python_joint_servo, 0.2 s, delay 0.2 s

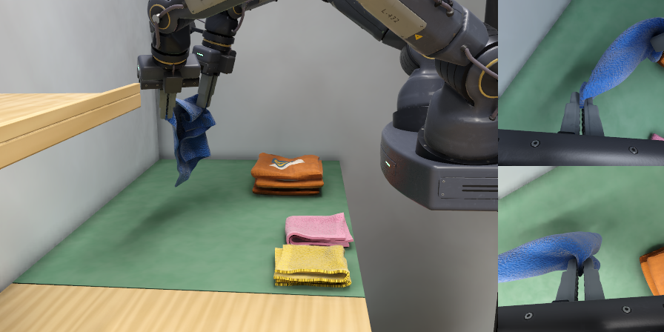R joints -1 51 39 81 116 -69 -101, 572 -47 1042, 27 -6 -96, -37 -93 -5, 7. L joints 16 51 39 74 -30 50 -41, 624 83 1039, 24 -46 -86, -89 -45 0, 3. Torso joints 584. Base. Camera 336 1107 1192, 11 -96 -25, -99 -11 -2
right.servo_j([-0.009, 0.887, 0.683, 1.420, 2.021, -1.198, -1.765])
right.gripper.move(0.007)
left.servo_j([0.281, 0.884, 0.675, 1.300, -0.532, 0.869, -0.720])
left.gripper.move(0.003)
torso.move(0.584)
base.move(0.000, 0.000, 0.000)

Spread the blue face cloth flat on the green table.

right.servo_j([-0.006, 0.879, 0.674, 1.459, 1.987, -1.161, -1.743])
right.gripper.move(0.004)
left.servo_j([0.204, 0.843, 0.622, 1.255, -0.550, 0.966, -0.632])
left.gripper.move(0.000)
